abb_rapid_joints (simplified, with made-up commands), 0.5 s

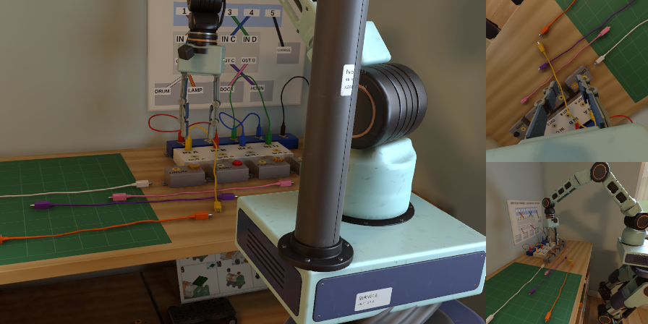R joints -22 41 -25 85 21 65 19, 560 75 143, -10 5 -99, 46 89 0, 46. Torso joints 350. Base. Camera -597 453 501, 87 -37 -34, -37 -93 6
MoveAbsJ [-22.4,40.9,-24.5,84.8,21.3,64.7,19.3], v10, fine, tool0;
g_MoveTo 46.1;
Set_torso [350.3];
Set_base [0.0,0.0,0.0];

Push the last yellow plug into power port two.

MoveAbsJ [-15.3,47.7,-20.8,78.8,23.1,84.0,9.0], v150, fine, tool0;
Set_base [0.1,0.0,0.0];
